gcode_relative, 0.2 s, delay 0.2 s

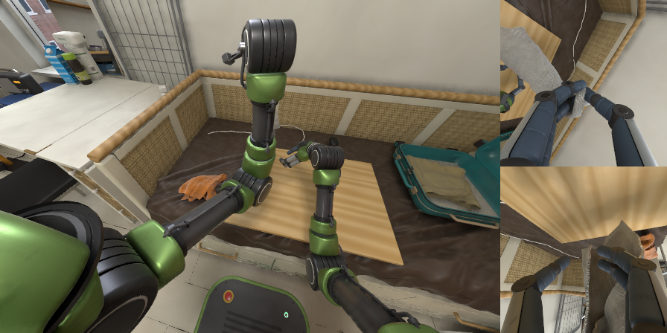R 656 -12 202, 33 60 -73, -93 35 -13, 40, tips 0 -29 145, 12 28 146, -12 28 147. L 642 128 540, 71 14 -69, 59 41 69, 0, tips 0 4 145, 12 -4 147, -12 -5 147. Base. Head 14 48. Camera 110 19 719, 65 16 -74, 24 -97 0

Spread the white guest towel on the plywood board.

T1 G91 G1 X-2.4 Y10.2 Z0.5 A-0.1 B1.0 C-4.4 S39.7
